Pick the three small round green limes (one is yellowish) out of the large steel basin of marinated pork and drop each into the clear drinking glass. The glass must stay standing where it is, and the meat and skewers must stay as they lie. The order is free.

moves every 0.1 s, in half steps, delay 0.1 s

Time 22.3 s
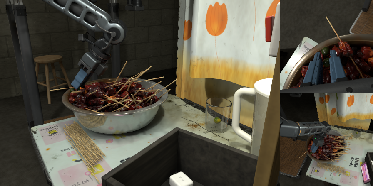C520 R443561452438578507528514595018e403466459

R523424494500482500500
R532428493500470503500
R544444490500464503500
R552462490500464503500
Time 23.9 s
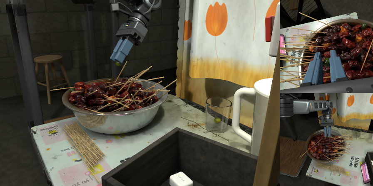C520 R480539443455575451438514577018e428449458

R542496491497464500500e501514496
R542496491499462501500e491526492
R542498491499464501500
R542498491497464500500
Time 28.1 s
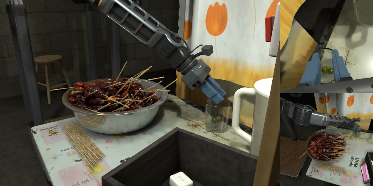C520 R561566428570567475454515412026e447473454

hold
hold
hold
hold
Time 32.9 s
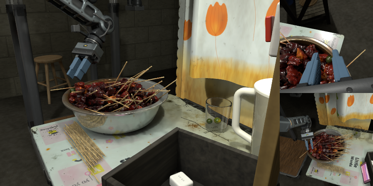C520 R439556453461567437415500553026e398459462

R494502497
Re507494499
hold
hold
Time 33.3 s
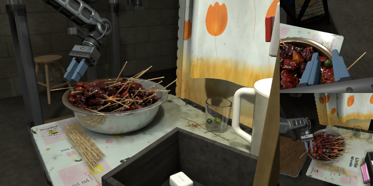C520 R438557452461567437415501552026e396459462

R499514496
R498530490
R499530493501500501500
R499520499
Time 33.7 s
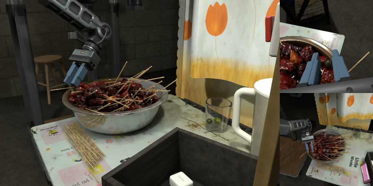C520 R437562450461567437415500553026e397462462

R500510500
R500506500
hold
R500498503
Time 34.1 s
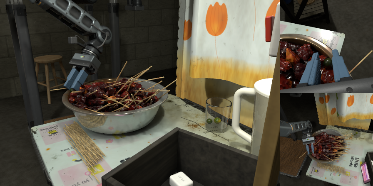C520 R437564450461567437415500553026e397465461

hold
hold
R499496501499500499497
R499496501499500499496
hold
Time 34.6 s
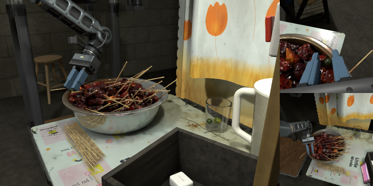C520 R437564450461567437415500553023e397465461

R501498501500500500497
hold
R500498503500500500497
R499496501
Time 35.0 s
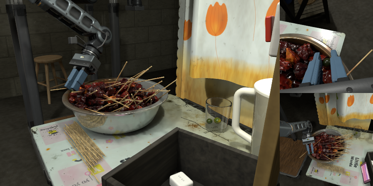C520 R438564450461567437415500553020e397465461

hold
hold
hold
R501480501
R501460501
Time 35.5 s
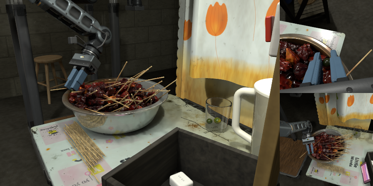C520 R437564450461567437415500553020e397464461

R506440500e490454513
R514428500500496500500e476462519
R534418494500486500500e483454520
R556420488501478499500e490460516
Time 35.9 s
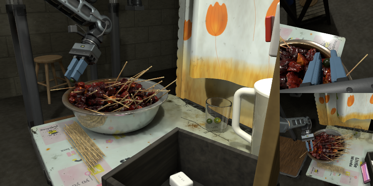C520 R439553450462567437414500552020e394457464

R580438484500470497500e504484504
R596462482500466497500e521494490
R600478481500462497500e532498487
R597484484500462494500e515522487
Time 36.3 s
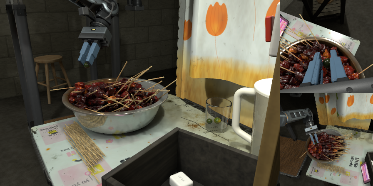C520 R456540446477569431406501533020e396452465

R592488484500462494500e510528490
R589492484501462496500
R588494485501462496500
R583494486500462494500
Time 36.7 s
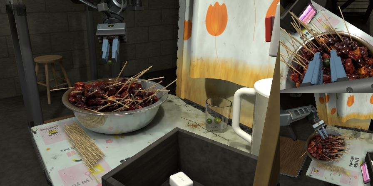C520 R476538443499570428400504505020e400455462

R583496486500460494500
R583498486501460496500
R580500487501462496500
R580500487500462494500
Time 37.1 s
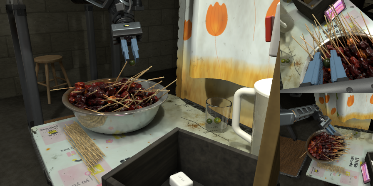C520 R497538439524570433404507473020e404455461

R582504488500462494500
R582506488501462496500
R583508486501462496500
R583510486501462496500
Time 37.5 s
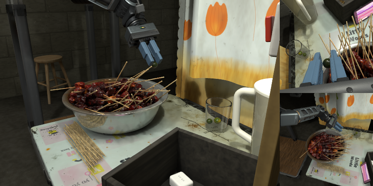C520 R515539436544569443415510448020e410457459

R588514488501462496500
R592518486501462496500
R596526485501462496500
R597534486501462496500
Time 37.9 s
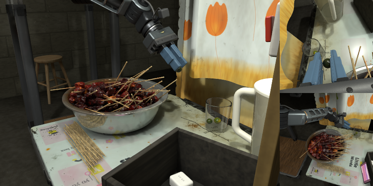C520 R532542433558569456431512429020e418459457

R595546486501466496500
R586556486501472496500
R566564489501482499500
R548566491
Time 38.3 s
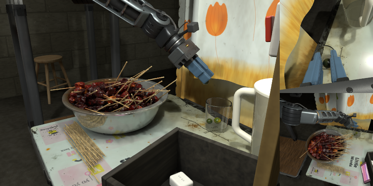C520 R553552430569567473451515414020e435465454

R531558494
R517546497
R507524499
hold
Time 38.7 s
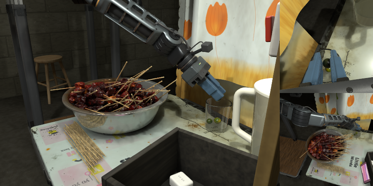C520 R561566428570567475454515412020e445476454

hold
hold
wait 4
R497496500500498500516
hold
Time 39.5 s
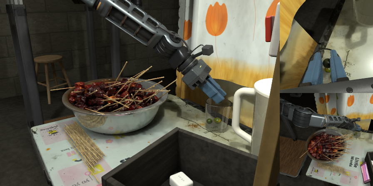C520 R561566428570567475454515412020e445476454

R499496501
hold
hold
hold
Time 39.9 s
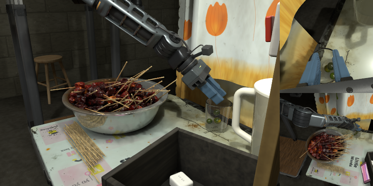C520 R561566428570567476455515412035e445476454

hold
hold
R496486501
R492470503
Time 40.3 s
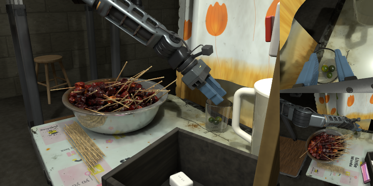C520 R561566428570567476455515412036e445476454

R486452503
R479438502
R470426502
R462422505
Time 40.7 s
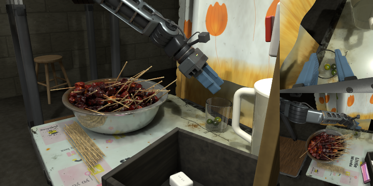C520 R557555428570567475455515412036e442467454

R459424505
R460430506
R462440505
R468454505
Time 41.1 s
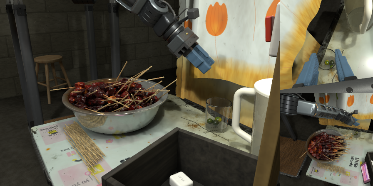C520 R549540429570567475455515412036e435450458

R479470504
R490484502
hold
hold
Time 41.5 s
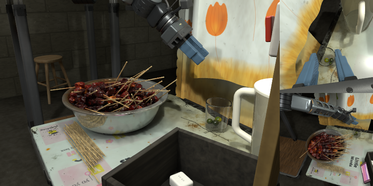C520 R545535429570567475455515412036e431443461

hold
hold
R500496503
R501496504
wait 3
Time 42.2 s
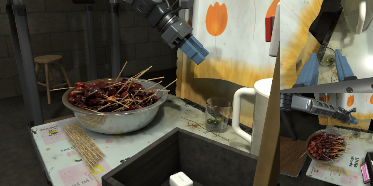C520 R545535430570567476455515412036e431443461

hold
hold
hold
hold
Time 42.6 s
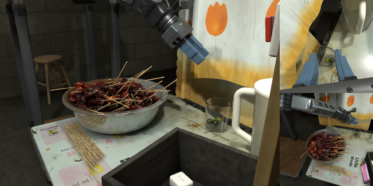C520 R545535430570567476455515412036e431443461

hold
hold
hold
hold
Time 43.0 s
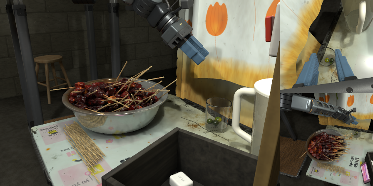C520 R545535430570567476455515412036e431443461

done
